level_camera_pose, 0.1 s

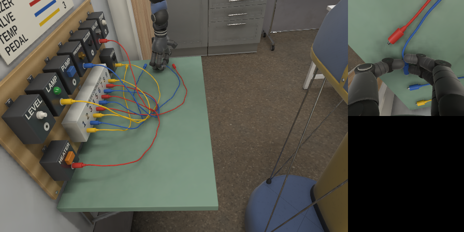R -119 608 1047, -9 99 5, -49 0 -87, 2, tips 0 -15 158, 15 4 159, -15 16 160. Base. Camera 1410, -6 67 74, 100 9 0
R470652512491599505451500413002t500500500i500500500m500500500 B500500500

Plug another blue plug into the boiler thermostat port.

R470649512491599505450500413000t500511495i500492496m500489495
